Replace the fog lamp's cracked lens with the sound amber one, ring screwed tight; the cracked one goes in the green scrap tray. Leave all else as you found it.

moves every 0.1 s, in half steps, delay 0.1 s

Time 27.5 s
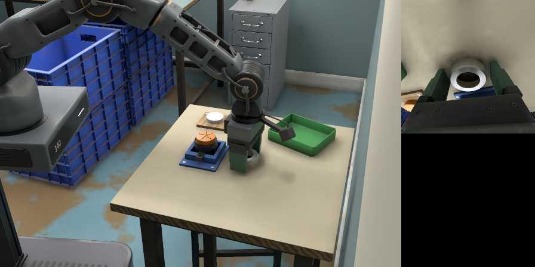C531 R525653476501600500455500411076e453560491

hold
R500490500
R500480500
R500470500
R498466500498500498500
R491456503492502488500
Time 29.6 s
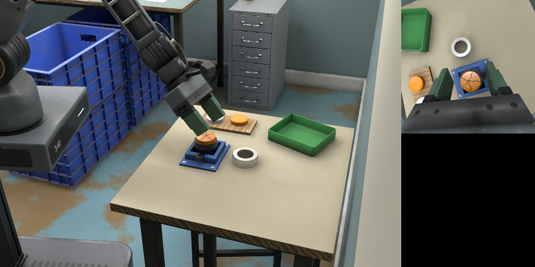C531 R506632483560572465450500413062e425529503

hold
hold
R502504500500500500497
R502520502500500500497
R499534504
R500532502
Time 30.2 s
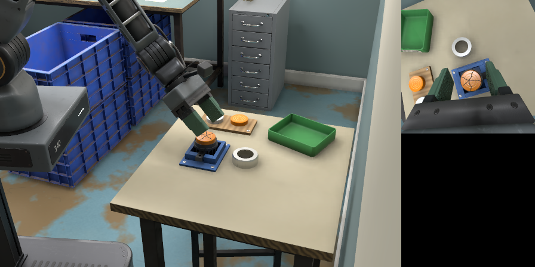C531 R506635483560572465450500413059e427531503

R500524502
hold
R500502500
hold
R500500500500500500494
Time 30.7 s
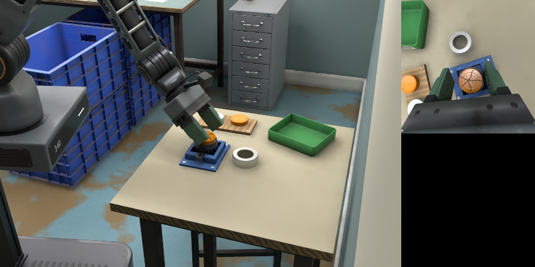C531 R506639484560572465450500413059e430532503

hold
hold
R500500498500500500494
R500500498500500500494
R500500500500500500494
R500500500500500500494
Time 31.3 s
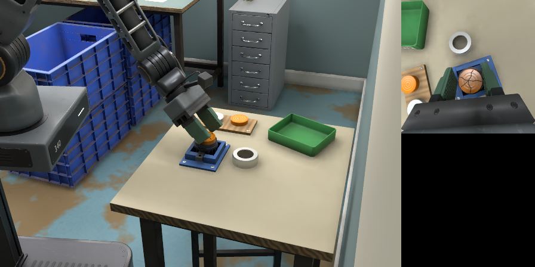C531 R506639483560572465450500413045e430532503

R500500500500500500494
hold
R500500500500500500494
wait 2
R500488500
R504476501
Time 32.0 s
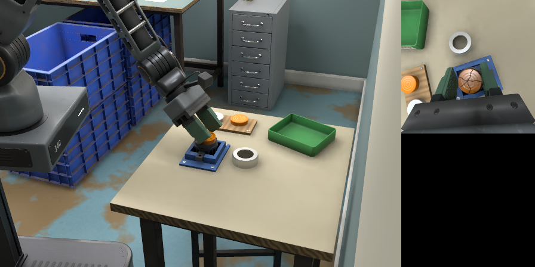C531 R506638484560572465450500413044e429532503

R525474507
R555480512
R576490516500502500500
R586496518500504500500
R590502520500506500500
